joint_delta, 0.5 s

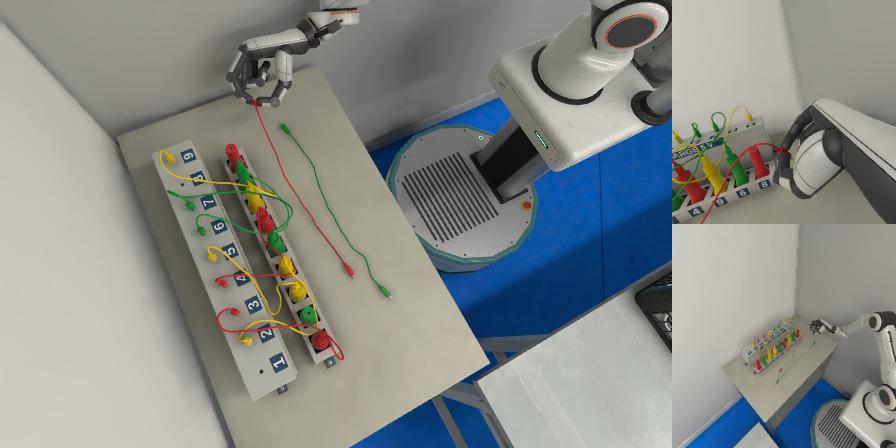R joints 40 52 98 -42 -63 98, 735 -260 133, 58 57 -58, 80 -55 25, 0, tips 24 53 154, 26 80 156, 9 64 89, -15 61 79, -31 60 72. Torso joints 580. Base. Camera 849 273 891, -20 -25 -95, -89 45 7

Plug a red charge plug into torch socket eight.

R416550442620471689501t505521489i504480488m500500500r500500500l501500500 B500500500
